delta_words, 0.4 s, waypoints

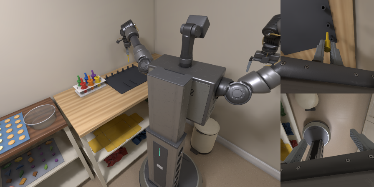R 687 483 811, 0 100 0, 78 0 -63, 110. L -166 567 1476, 0 100 0, -21 0 98, 15. Base. Camera 754, -4 59 81, 100 7 0

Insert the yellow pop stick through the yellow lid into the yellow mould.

R left 1 near 1 tipaway 0 L left 99 up 22 near 120 tipaway 0 close 6 B500500500
